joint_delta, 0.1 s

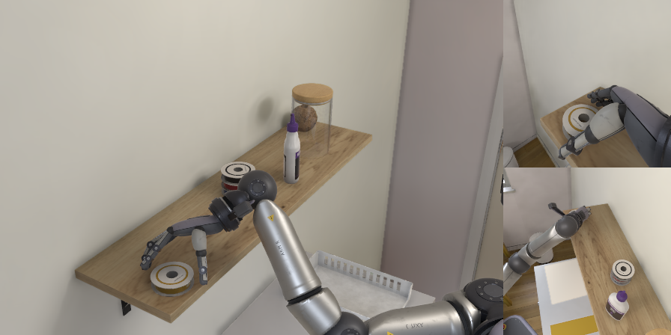R joints 85 -18 -142 80 -10 103 -172, 631 -127 26, 26 65 -72, 96 -21 16, 81, tips 11 -14 102, 18 90 104, 3 91 105, -11 92 102. Torso joints 791. Camera 467 698 663, 3 -88 -47, -100 -3 -1

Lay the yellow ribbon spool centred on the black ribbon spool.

R490492502508501496501500t500500500i500500501m500500500r500500500
